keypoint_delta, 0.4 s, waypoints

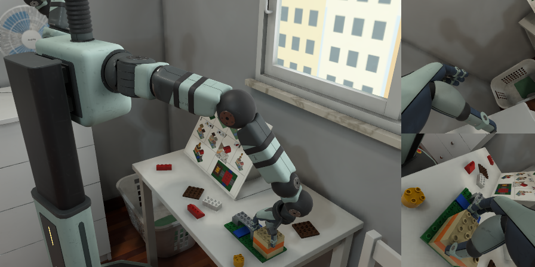R 177 731 823, 0 100 1, -54 -1 84, 57, tips 13 3 105, 20 72 105, 5 72 105, -8 36 47. L -513 327 1513, 0 100 0, -67 0 -74, 81, tips 13 10 103, 18 -89 104, 3 -90 105, -11 -90 102. Base. Camera 792, -1 43 90, 100 1 0

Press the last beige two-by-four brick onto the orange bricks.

R500506500492500512509500487t501526498i499488500m500488499r500500500 L502499499500500501500501501 B500500500
